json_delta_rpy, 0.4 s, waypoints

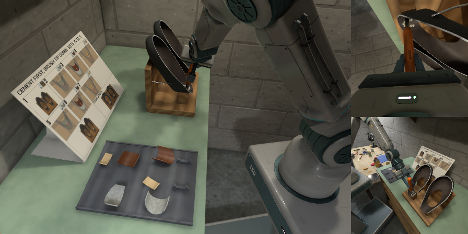R 259 -484 203, -11 -72 -69, 94 -31 17, 25. Camera 501 311 665, -17 -73 -66, -98 19 4

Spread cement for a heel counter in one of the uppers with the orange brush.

{"arm": {"position": {"x": -8.7, "y": 11.4, "z": 3.1}, "rotation": {"roll": 0.6, "pitch": 0.2, "yaw": 0.0}, "grip": 0.00}}
